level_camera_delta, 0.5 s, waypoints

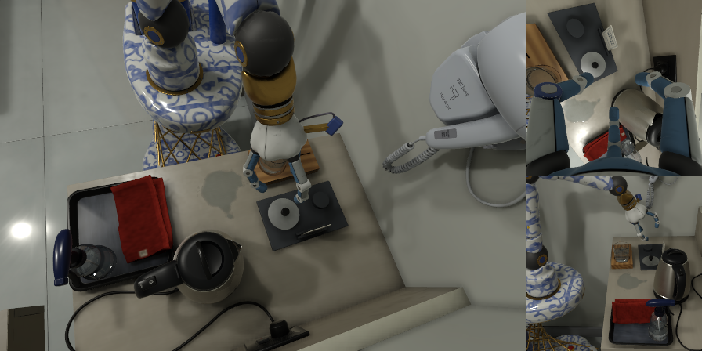R 110 474 180, 29 87 -40, -52 -21 -83, 68, tips 0 -42 147, 36 21 147, -37 21 147. Base. Camera 673, 13 92 37, 99 -14 0

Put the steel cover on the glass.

R530621504497502503501t500499500i501500500m500500500 B500500500
